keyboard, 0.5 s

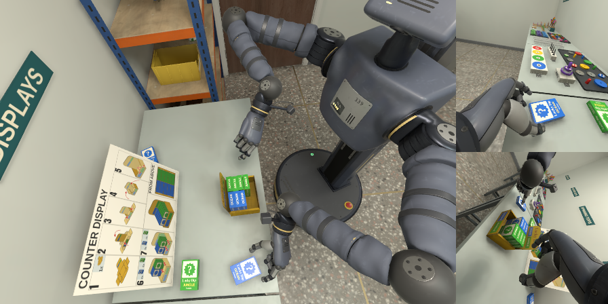R -23 661 390, -55 83 -4, -6 -9 -99, 44, tips 15 7 124, 15 87 125, 6 44 74, -10 40 66, -21 39 59. L 13 776 28, -66 71 -26, -37 0 93, 48, tips 15 -3 124, 15 -90 126, 6 -43 74, -10 -40 66, -22 -39 59. Base. Camera 829, -9 87 49, 99 11 0

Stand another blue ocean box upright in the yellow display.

R> x1 L> f34 s2 x8 thumb 0 -8 0 index 1 8 0 middle 0 0 -1 ring 0 0 -1 little 0 0 -1
